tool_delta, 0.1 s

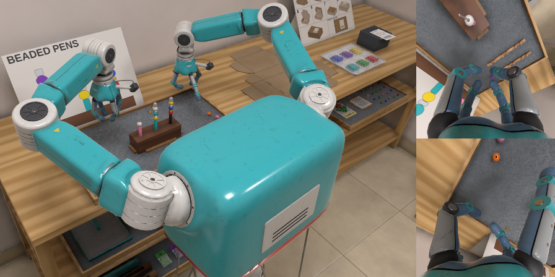R -34 814 1248, 4 100 8, -87 7 -49, 24, tips 0 -19 111, 96 0 109, 0 18 111, -94 0 110. L -264 762 989, 1 100 0, 69 -1 -72, 25, tips 0 19 123, 18 0 124, 0 -19 124, -18 0 123. Base. Camera 930, 4 65 76, 100 -6 0

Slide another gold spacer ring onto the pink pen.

R495503504501499519500t500500500i500500500m500500500r498500498 L484492518500500482501i499500500m500501500r500500500 B500500500
